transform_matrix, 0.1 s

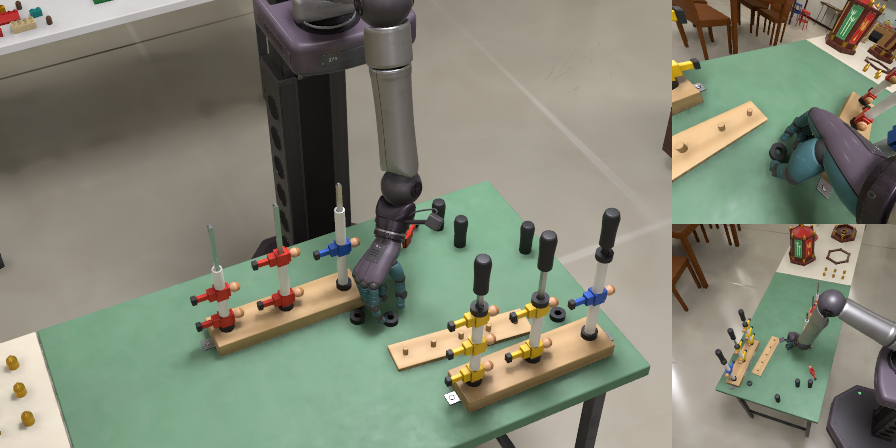R 606 -127 27, 29 10 -95, 34 -94 0, 22, tips 15 21 124, 15 72 126, 6 44 74, -10 40 66, -21 39 60. Base. Camera 1781 -709 1464, -68 28 -68, 41 91 -4
matrix: 0.893 0.340 0.294 0.606 0.324 -0.940 0.105 -0.127 0.312 0.002 -0.950 0.027; gripper: 0.022; thumb: 0.015 0.021 0.124; index: 0.015 0.072 0.126; middle: 0.006 0.044 0.074; ring: -0.010 0.040 0.066; little: -0.021 0.039 0.060
base: 0.000 0.000 0.000

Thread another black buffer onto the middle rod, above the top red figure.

matrix: 0.893 0.340 0.295 0.606 0.324 -0.940 0.105 -0.127 0.313 0.002 -0.950 0.015; gripper: 0.016; thumb: 0.015 0.025 0.124; index: 0.015 0.066 0.126; ring: -0.010 0.040 0.065; little: -0.021 0.039 0.059
